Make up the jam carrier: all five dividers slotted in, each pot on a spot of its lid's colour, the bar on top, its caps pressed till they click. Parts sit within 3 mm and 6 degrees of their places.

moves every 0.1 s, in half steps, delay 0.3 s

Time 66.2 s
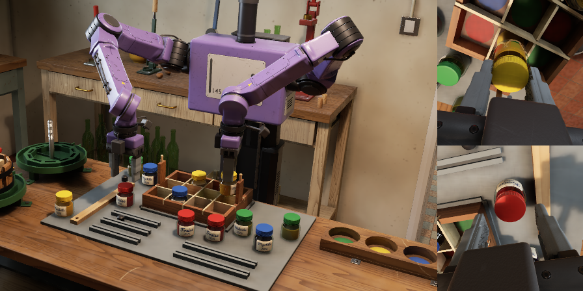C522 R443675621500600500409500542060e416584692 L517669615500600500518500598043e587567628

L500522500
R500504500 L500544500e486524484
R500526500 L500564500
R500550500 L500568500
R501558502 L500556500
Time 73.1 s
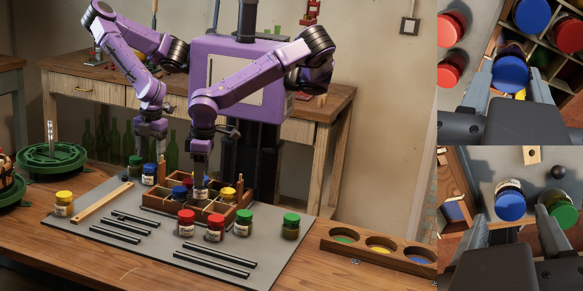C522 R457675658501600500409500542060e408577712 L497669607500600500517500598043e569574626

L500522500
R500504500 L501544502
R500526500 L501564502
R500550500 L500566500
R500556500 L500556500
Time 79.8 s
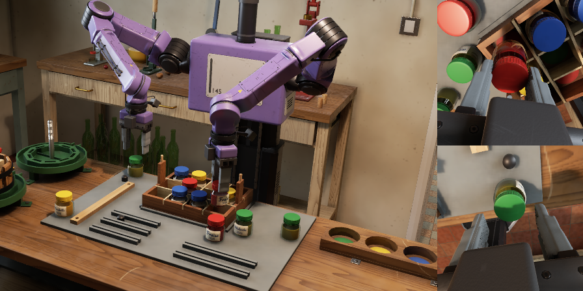C522 R444675673500600500409500542060e403580734 L511671601500600500466500594043e576569627

L500538500498500501510
L500522500498500501508
hold
L501504502500500500500
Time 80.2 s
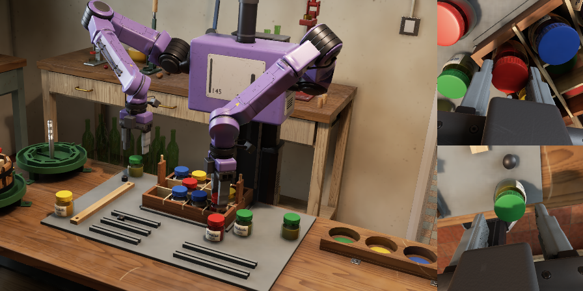C522 R444675673500600500409500542060e403580734 L511680601500600500466500594043e573573625

L500498500
L502478499
L506456495e525484506
L525444482
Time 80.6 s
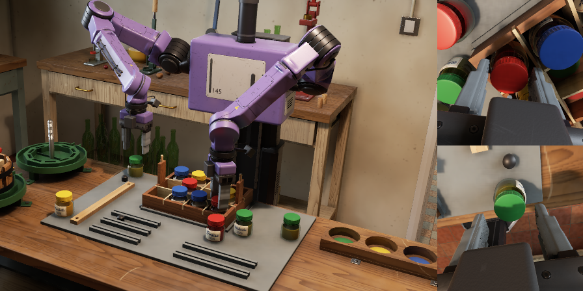C522 R444675673500600500409500542060e403580734 L511682601500600500466500594051e572574625

L547446463
L569468445
L580490434500500500509
L579508437
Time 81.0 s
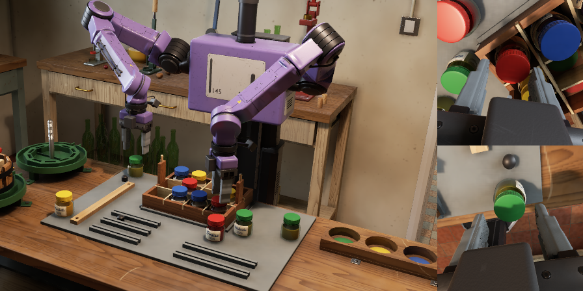C522 R444675673500600500409500542060e403580734 L513675599500600500466500594051e577571626

L567514444
L545510464
hold
L510502493
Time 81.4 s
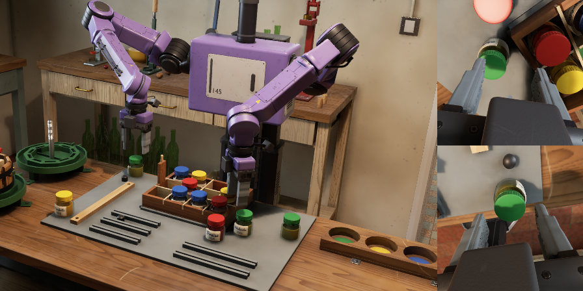C522 R444675673500600500409500542060e403580734 L524674591500600500466500594060e584572625

hold
hold
hold
hold
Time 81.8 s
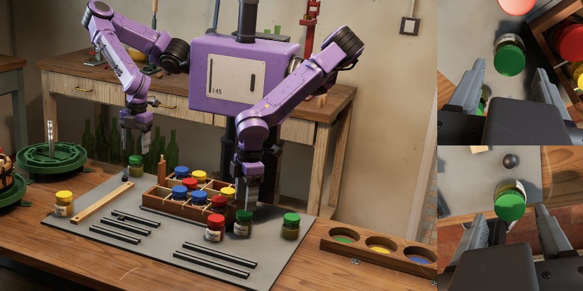C522 R444675673500600500409500542060e403580734 L528675587500600500466500594060e587573624

hold
L500526500e498518490
L500550500
L500560500
L499548498
L500530500500500500500
hold
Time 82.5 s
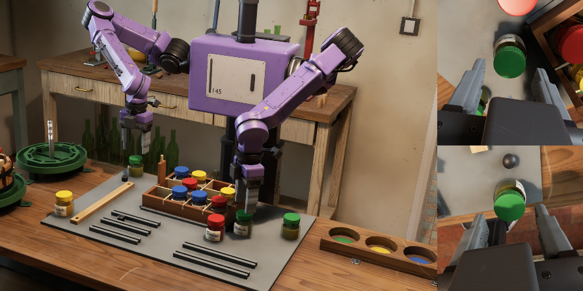C522 R444675673500600500409500542060e403580734 L528679587500600500466500594060e586576623

hold
L500500500500500500460
L500500500500500500460
L500500500500500500460
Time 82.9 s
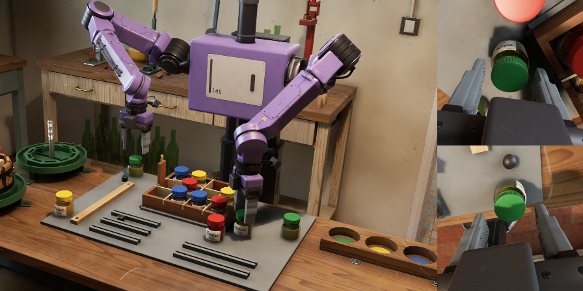C522 R444675673500600500409500542060e403580734 L528684587500600500466500594060e585578622

L500500500500500500490
L500494500500500500490
L500468500500500500490
L497434504
L491398513e524450528
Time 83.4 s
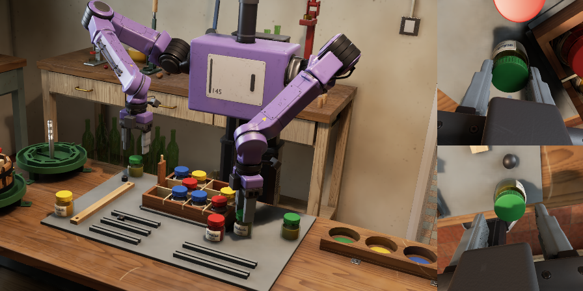C522 R444675673500600500409500542060e403580734 L528684587500600500466500594043e585578622

L482374528e523440535
L470368545
L457372560
L445390576
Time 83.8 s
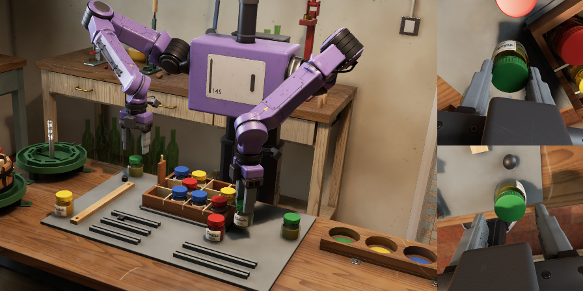C522 R444675673500600500409500542060e403580734 L527675588500600500466500594043e587574624

L435414592
L426458605
L422500612e443474524
L424540611e428492512
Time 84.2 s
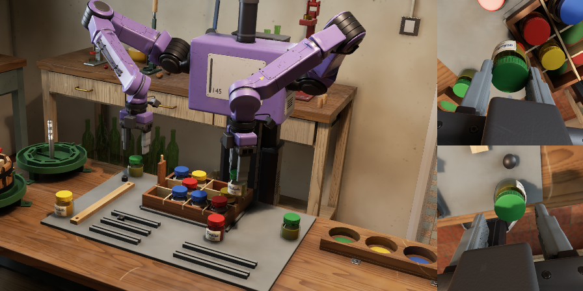C522 R444675673500600500409500542060e403580734 L521657597500600500466500594043e588565630

L430568601
L447584580
L462586555
L479566534
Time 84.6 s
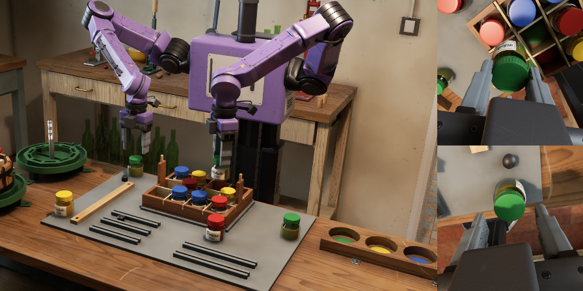C522 R444675673500600500409500542060e403580734 L508658615501600500466501594043e577559635

hold
L496516506
hold
hold
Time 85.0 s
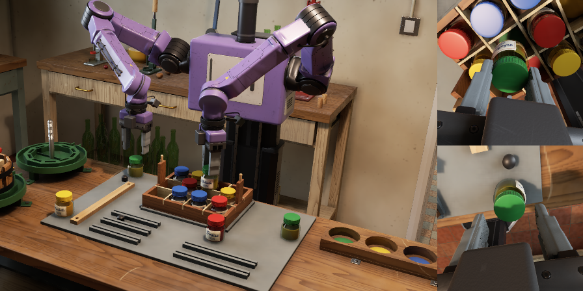C522 R444675673500600500409500542060e403580734 L503669622500600500466500594043e568562634

hold
L500522500
R500506500 L500546500
R501528502 L502564499
R500552500 L502568499e472534482
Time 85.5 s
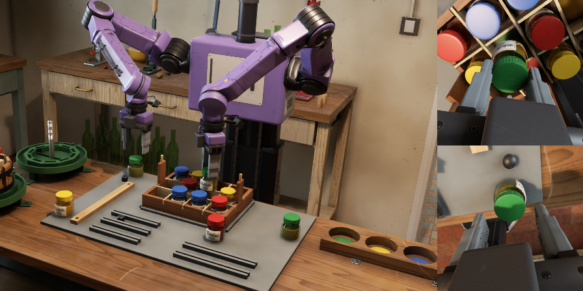C522 R444675673500600500409500542060e403580734 L503669622500600500466500594043e568562634

R500556500 L500556500e480528485
R500546500 L500538500
R501528502 L500520500
hold
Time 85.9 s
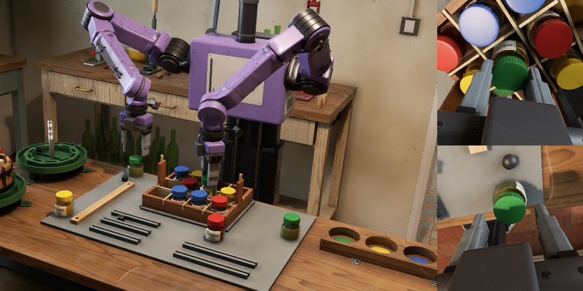C522 R444678673500600500409500542060e403581732 L503677622500600500466500594043e564565633

hold
R500502500500500500460 L501502502500500500510
R500500500500500500460 L501502502500500500508
R499500498500500500460
